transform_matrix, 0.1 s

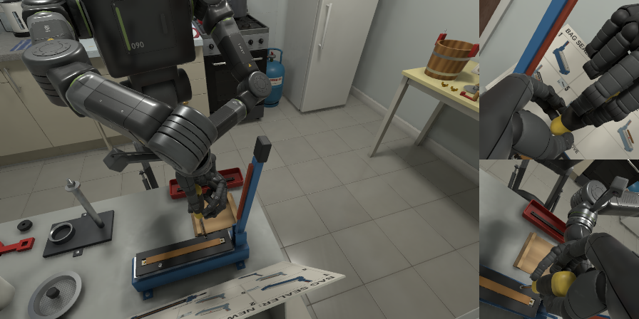R 546 -91 253, 15 -3 -99, -93 35 -15, 26, tips 15 26 125, 24 66 126, 7 68 126, -10 40 62, -21 39 56. L 543 -86 199, 64 -75 -19, -76 -65 3, 20, tips 15 -29 124, 24 -63 125, 6 -65 125, -10 -43 56, -22 -42 51. Base. Camera 877 -176 659, -63 38 -68, 52 85 -1
right matrix: -0.346 -0.926 0.151 0.546 -0.938 0.346 -0.028 -0.091 -0.026 -0.151 -0.988 0.253; gripper: 0.026; thumb: 0.015 0.026 0.125; index: 0.024 0.066 0.126; middle: 0.007 0.068 0.126; ring: -0.010 0.040 0.062; little: -0.021 0.039 0.056
left matrix: 0.149 -0.755 0.638 0.543 -0.124 -0.654 -0.746 -0.086 0.981 0.032 -0.191 0.199; gripper: 0.020; thumb: 0.015 -0.029 0.124; index: 0.024 -0.063 0.125; middle: 0.006 -0.065 0.125; ring: -0.010 -0.043 0.056; little: -0.022 -0.042 0.051
base: 0.000 0.000 0.000

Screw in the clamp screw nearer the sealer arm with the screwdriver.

right matrix: -0.346 -0.926 0.152 0.546 -0.938 0.346 -0.028 -0.091 -0.026 -0.152 -0.988 0.253; gripper: 0.011; thumb: 0.016 0.037 0.122; index: 0.023 0.060 0.124; middle: 0.006 0.062 0.124; ring: -0.010 0.040 0.060; little: -0.020 0.040 0.055
left matrix: 0.150 -0.755 0.638 0.544 -0.123 -0.655 -0.746 -0.086 0.981 0.033 -0.191 0.198; gripper: 0.019; thumb: 0.015 -0.028 0.124; little: -0.021 -0.042 0.051
